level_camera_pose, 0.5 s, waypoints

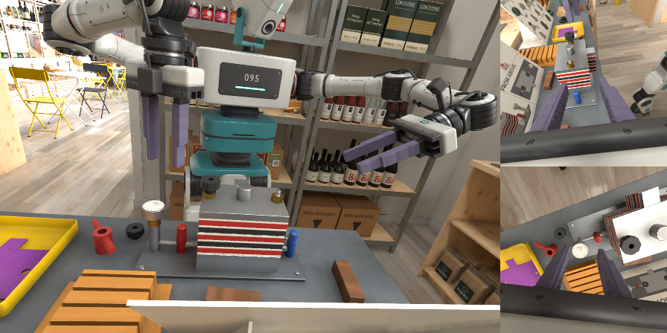R -139 191 448, 0 100 0, 92 -1 -39, 48. L 250 171 496, -86 50 -8, -9 0 100, 56. Base. Camera 1265, 5 39 92, 99 -12 0
R465548362500600500592499461048 L562543374414550492491500600056 B500500500

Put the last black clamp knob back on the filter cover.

R452552365500600500598500519048
